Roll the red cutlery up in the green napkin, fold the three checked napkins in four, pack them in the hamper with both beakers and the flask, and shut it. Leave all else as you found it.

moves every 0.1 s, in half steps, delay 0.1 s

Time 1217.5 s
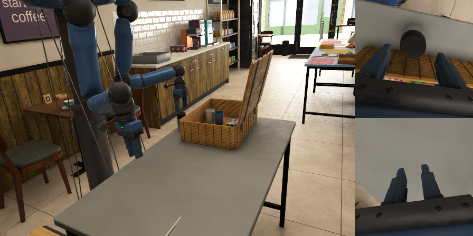C520 R454612469512599492430514570029e401576535 L494629641500600500549500587080e415575628

hold
hold
hold
L500508502
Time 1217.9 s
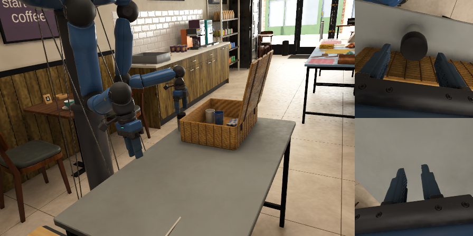C520 R454612468512599492430514570029e401576535 L493630641500600500549500587080e415575628

L502520500
L502528500
L500532500
L498534500
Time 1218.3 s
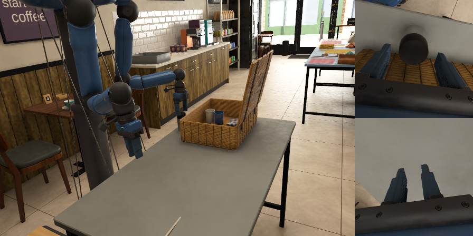C520 R454612469512599492430514570029e401576535 L494635641500600500549500587080e415575628

L498534500
L500532500
L500532500
L500532500
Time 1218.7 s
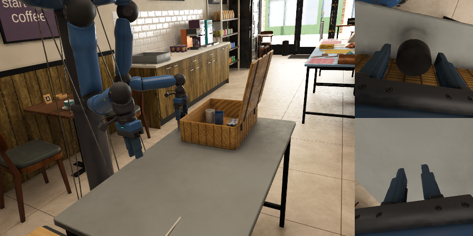C520 R454612468512599492430514570029e401576535 L493642641500600500549500587080e415575628

L500532500
L500528500
L500520500
L500510500
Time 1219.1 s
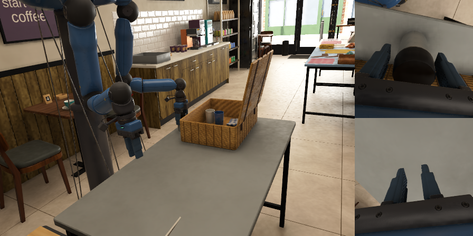C520 R454612469512599492430514570029e401576535 L493649641500600500549500587080e416575629

hold
hold
L500498500500500500490
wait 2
L500500500
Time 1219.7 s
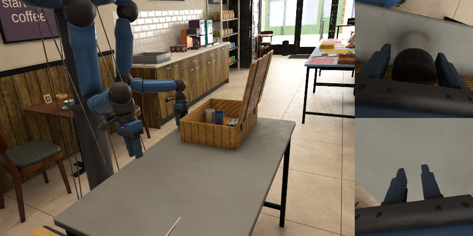C520 R454612469512599492430514570029e401576535 L493650641500600500549500587079e416575629

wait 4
L500500500500500500460
L500500500500500500460
L500500500500500500460
hold
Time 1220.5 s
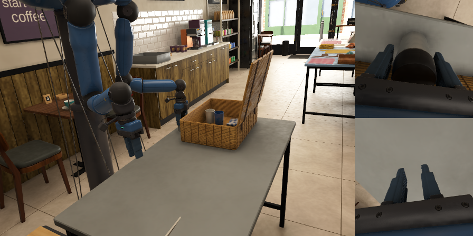C520 R454612469512599492430514570029e401576535 L493650641500600500549500587064e416575629

L500500500500500500460
L500500500500500500490
L500498500500500500490
L500498500500500500490
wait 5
L500486500
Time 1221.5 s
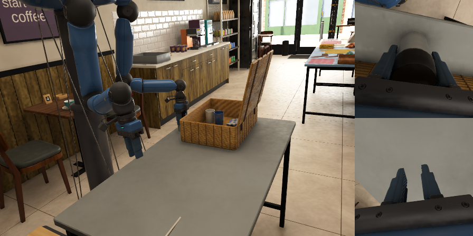C520 R454612469512599492430514570029e401576535 L493650641500600500549500587059e416575629

L500470500
L500456500
L500444500
L500440500
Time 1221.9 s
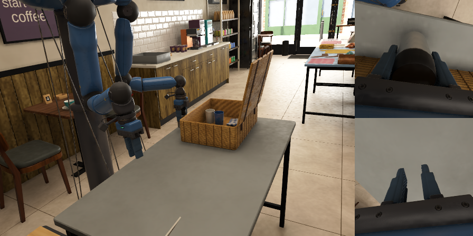C520 R454612469512599492430514570029e401576535 L494643641500600500549500587059e415575629

L500440500
L500442500
L500442500
L500442500
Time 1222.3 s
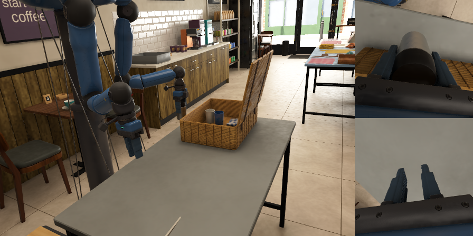C520 R454612469512599492430514570029e401576535 L494628641500600500549500587059e415575628

L502442500
L505442503500496500500
L513444507500492500500
L532462515500482500500
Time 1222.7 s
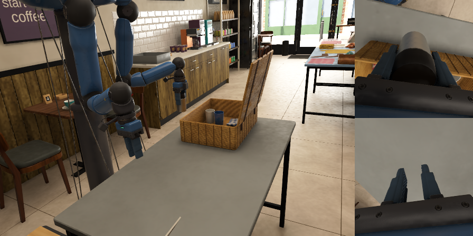C520 R454612469512599492430514570029e401576535 L495615642500600500546500589059e418575629

L548484524500472500500
L557494528500468500500
L557496528500466500500
L557496530500466500500
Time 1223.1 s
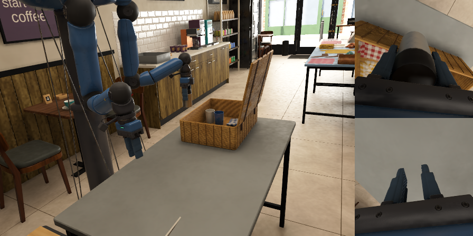C520 R454612469512599492430514570029e401576535 L505613647500600500527500596059e428577630

L555496530500466498500
L555496528500466498500
L555498528500466500500
L553498528500466500500
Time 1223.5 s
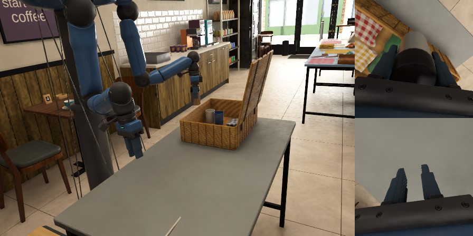C520 R454612469512599492430514570029e401576535 L518613653500600500501500600059e442576633

L551496527502466500500
L550496527502466500500
L548498524500466498500
L544498524500466498500
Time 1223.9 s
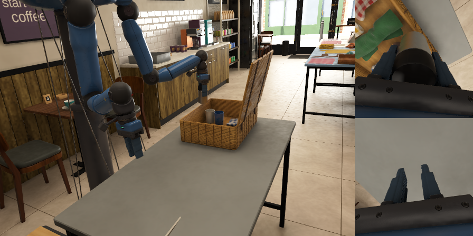C520 R454612469512599492430514570029e401576535 L531613660500600500471500596059e456574638

L540498523500466500500
L538498522500466500500
L538500522500468498500
L539500520500468498500
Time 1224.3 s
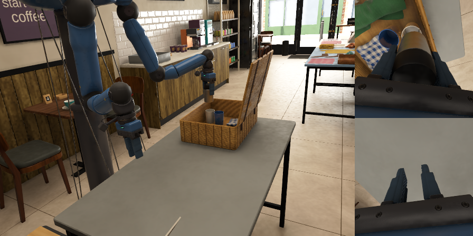C520 R454612469512599492430514570029e401576535 L538613664500600500450500587059e463571640

L537498520500466500500
L536498522500466500500
L538500522500466500500
L539500520500466498500
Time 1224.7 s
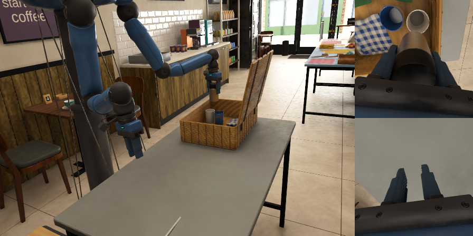C520 R454612469512599492430514570029e401576535 L548614670499600500427500568059e473566645

L537502520500468498500
L529518516500472500500
L518532510500478500500
L509534504500486498500
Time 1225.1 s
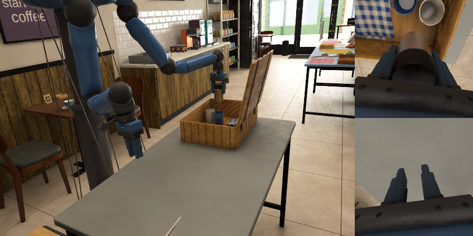C520 R454612469512599492430514570029e401576535 L554617673499600500415500552059e479563647

L502524500
L498512498500498500500
hold
hold
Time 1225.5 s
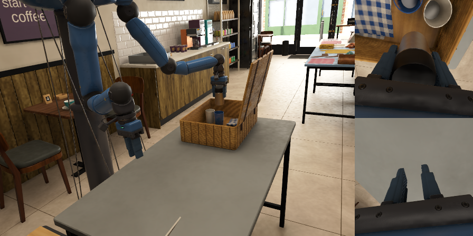C520 R454612469512599492430514570029e401576535 L555622673500600500412500548059e479563647

hold
L500510500
L500522500
L500534500
L500542500
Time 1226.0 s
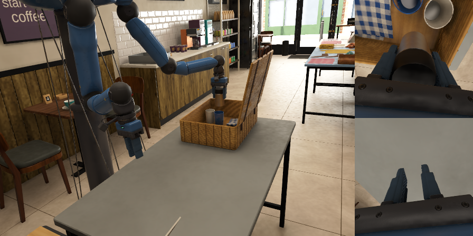C520 R454612469512599492430514570029e401576535 L555625673500600500412500548059e479563647

L500546500
L498546500
L498546500
L500544500
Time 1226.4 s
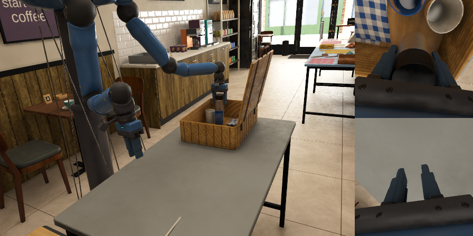C520 R454612469512599492430514570029e401576535 L555635673500600500412500548059e481562648

L500536500
L500530500
L498522500
L498512500
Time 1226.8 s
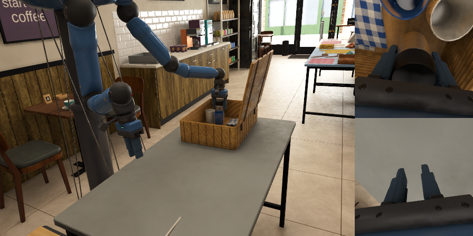C520 R454612469512599492430514570029e401576535 L555645673500600500412500548059e484560649

L500508500
L500508500
L500508500
L500508500
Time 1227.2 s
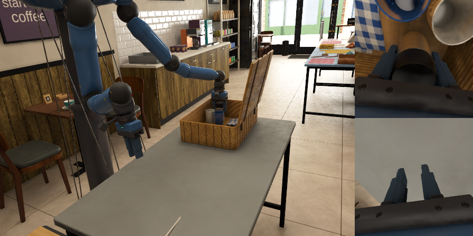C520 R454612469512599492430514570029e401576535 L555647673500600500412500548059e485559649

L500504500
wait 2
L498502500500500500510
L498502500500500500503
L498500500500500500514
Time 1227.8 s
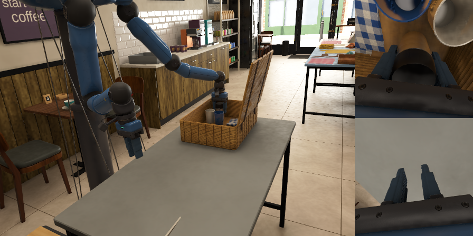C520 R454612469512599492430514570029e401576535 L555648673500600500412500548059e485558649

hold
L500500500
hold
hold
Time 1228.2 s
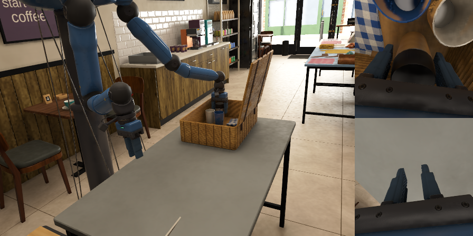C520 R454612469512599492430514570029e401576535 L555648673500600500412500548073e485558649

L500498500
L500492500
L500482500
L500470500500500500503
L500456500
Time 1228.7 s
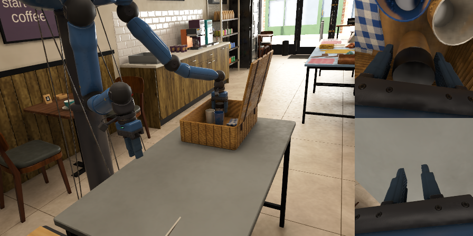C520 R454612469512599492430514570029e401576535 L555646673500600500412500548073e484559649

L500446500
L498444500
L498442500500502500500
L498440498500506500500
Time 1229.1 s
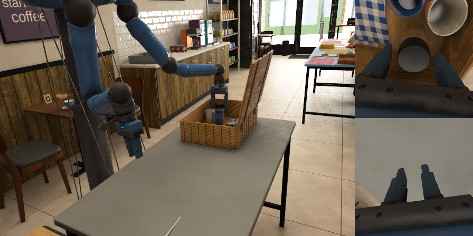C520 R454612469512599492430514570029e401576535 L555635673500600500412500548076e481562648

L498442498500510502496
L497446495500514502500
L497456495500516500494
L499470496500514500500
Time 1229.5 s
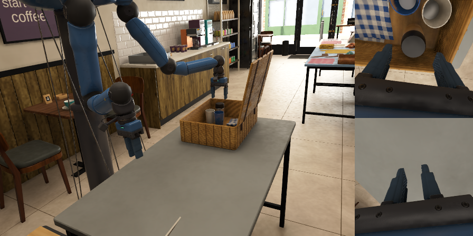C520 R454612469512599492430514570029e401576535 L555622672500600500416500555076e479563647

L498482498500508500500
hold
hold
L500500500
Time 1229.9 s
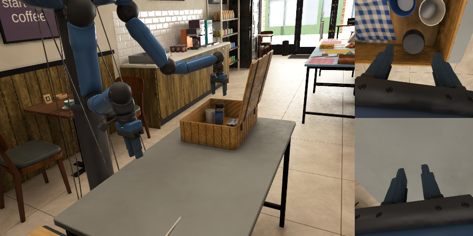C520 R454612469512599492430514570029e401576535 L554618672500600500420500560070e478563646

hold
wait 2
B500499495
B499495482
B498491465
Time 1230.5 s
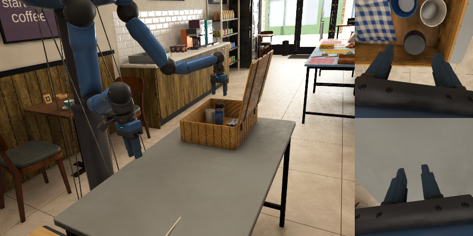C520 R452612468512599492430514570029e401576535 L555618670500600500421500561070e479563646

B498487450
B498485442
B497484441
B497487448
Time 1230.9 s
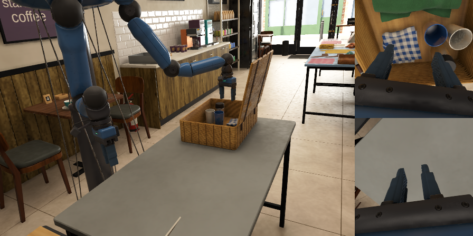C520 R428612454510599490444514582029e389576529 L565618634500600500433500574070e486563624

B498491462
B499496481
hold
hold
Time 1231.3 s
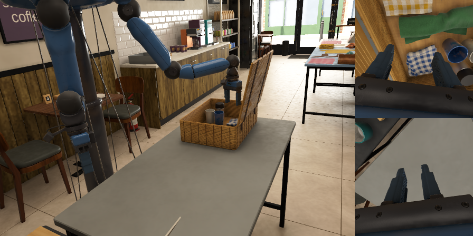C520 R416612449510599490450514586029e383576528 L566618619500600500439500579070e487563615

hold
hold
hold
hold
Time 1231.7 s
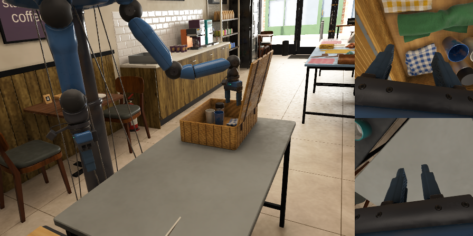C520 R418612451509599489450514585029e384576528 L567618621500600500438500579070e487563616

hold
hold
hold
hold
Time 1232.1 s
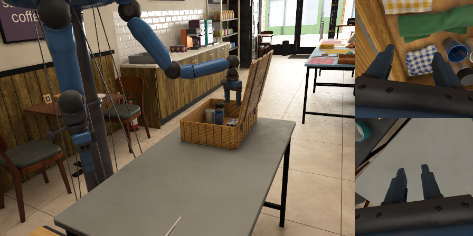C520 R417612450509599489450514585029e384576528 L567618620500600500438500579070e487563616

hold
hold
hold
hold
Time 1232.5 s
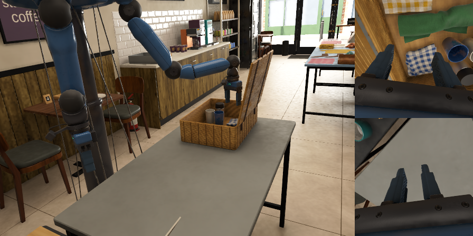C520 R417612450509599489450514585029e384576528 L567618621500600500438500579070e487563616

hold
L496504499500508500496
L491508496500516500488
L485510493500522500500
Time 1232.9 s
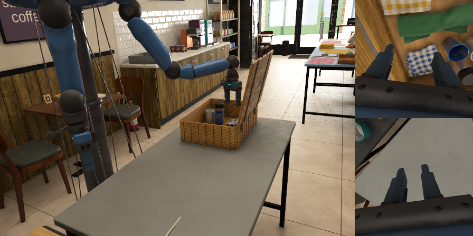C520 R417612450509599489450514585029e384576528 L566619620500600500442500581070e487564616

L483512492500528500479
L481514492500532500500
L479514492500532500492
L482514490500532500500
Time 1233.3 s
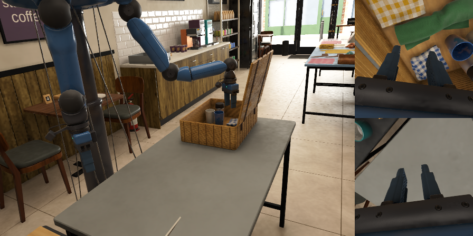C520 R417612450509599489450514585029e384576528 L563622619500600500461500592042e483566615

L482516490500532500492
L481516492500532500500
L479514492500532500492
L480516490500532500500
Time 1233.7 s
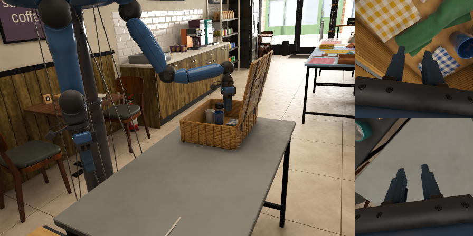C520 R417612450509599489450514585029e384576528 L558626616500600500488500599025e478568614

L482518490500530500492
L483524492500530500500
L485528493500532500494
L483532492500532500500
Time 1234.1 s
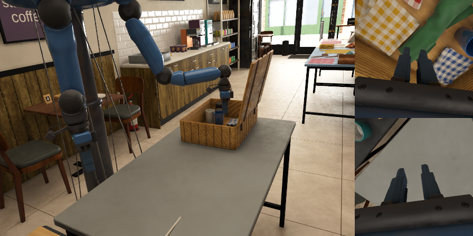C520 R417612450509599489450514585029e384576528 L554630615500600500509500600011e475570613

L484536490500532500497
L486538491500532500500
L488540491500532500495
L487542493500530500500
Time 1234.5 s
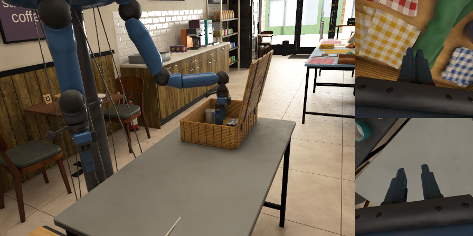C520 R417612450509599489450514585029e384576528 L551638613500600500533500594000e472571613

L489542494500524500500
L493540496500516500500
L497538497500508500500
L500534500
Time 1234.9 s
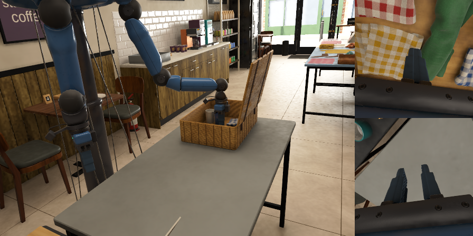C520 R417612450509599489450514585029e384576528 L549647611500600500548500588000e471571613

L500532500
L500528500
L500520500
L500510500
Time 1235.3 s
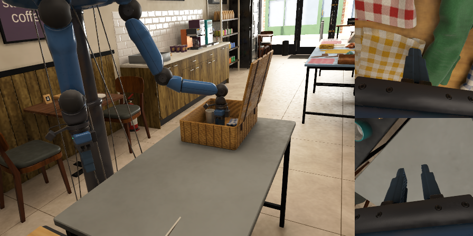C520 R417612450509599489450514585029e384576528 L549654611500600500548500587000e473570612

hold
hold
L500504502
L502510502
L502512502
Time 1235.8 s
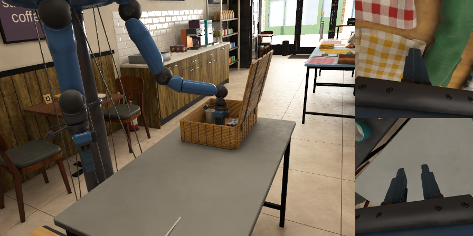C520 R417612450509599489450514585029e384576528 L549656611500600500548500587000e474570612

L500510502
L500510500
L498508498
L497504495
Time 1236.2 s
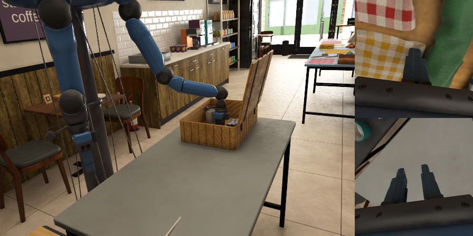C520 R417612450509599489450514585029e384576528 L549658612500600500548500588000e475570613

L497502495
L497502493
L495500493
L495500493
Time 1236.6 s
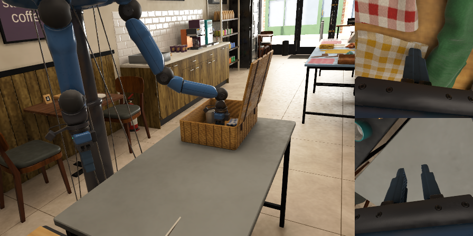C520 R417612450509599489450514585029e384576528 L549659611500600500548500588000e475570612

L495500493
L496500491
L496498491
L495498493
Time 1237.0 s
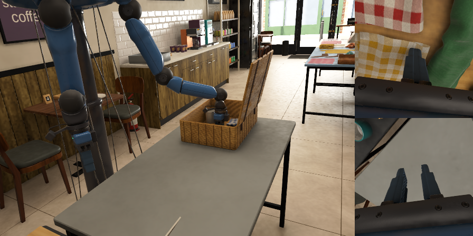C520 R417612450509599489450514585029e384576528 L548659609500600500548500588000e474570612

L495500495
hold
hold
hold
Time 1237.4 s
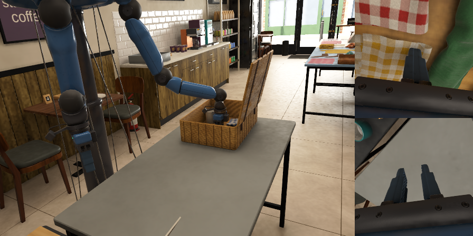C520 R417612450509599489450514585029e384576528 L547659608500600500548500588000e473570611

L500500500
L500502498
L499502496
L497502495
L495502495
L495500495
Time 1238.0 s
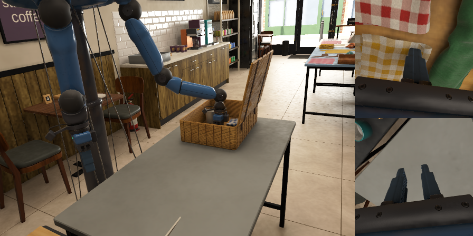C520 R417612450509599489450514585029e384576528 L547659607500600500548500588000e473570611

L497500495
L497502493
L497502493
L495500495
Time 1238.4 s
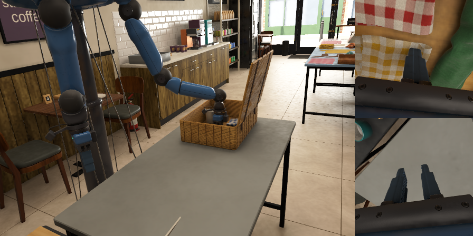C520 R417612450509599489450514585029e384576528 L546659606500600500548500588000e472571611

L495500495
L497502495
hold
hold
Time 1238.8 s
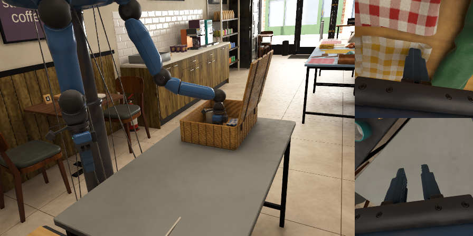C520 R417612450509599489450514585029e384576528 L545659605500600500548500588000e471571610

L497500497
L495500497
L497498497
L498492498
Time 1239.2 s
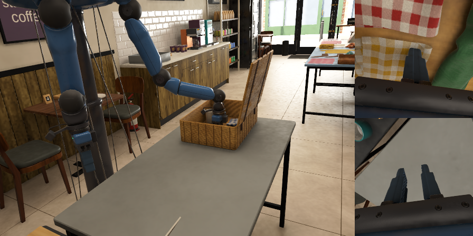C520 R417612450509599489450514585029e384576528 L545659604500600500548500588000e471571610

L500486500
L502480502500500500510
L499468504500500500507
L497458503500500500509
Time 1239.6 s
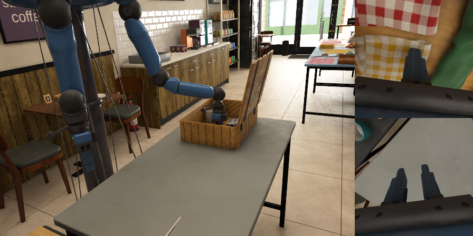C520 R417612450509599489450514585029e384576528 L545656604500600500548500587000e469572610

L495454505
L495452505500500500506
L497462503
L497474503
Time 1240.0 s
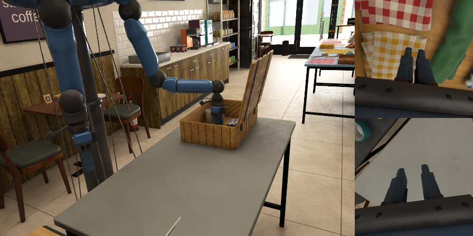C520 R417612450509599489450514585029e384576528 L544645605500600500548500588010e465573611

L500486502
hold
L500500500
hold
L500498500
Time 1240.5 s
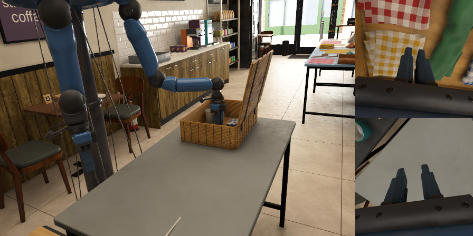C520 R417612450509599489450514585029e384576528 L544643606500600500548500588010e465573611

L500488502498504498500
L501476504499510494505
L503460507498516491500
L502446509496520489509
